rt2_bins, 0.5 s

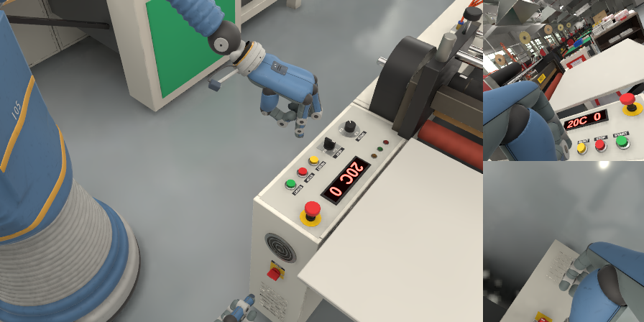R 701 -379 463, 71 71 0, 0 1 -100, 70, tips 27 27 198, 37 123 200, 8 123 200, -22 123 194. L 863 -49 847, 26 -10 -96, -89 36 -28, 0, tips 37 -69 129, 32 -76 198, 10 -70 120, -19 -64 106. Camera 640 -865 1707, 5 64 -77, 100 -8 0

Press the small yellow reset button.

0 128 128 128 128 128 128 138 128 128 128 128 128 128 128 128 128 128 128 128 107 137 134 128 128 128 255 128 128 128 128 128 128 128 128 128 128 128 128
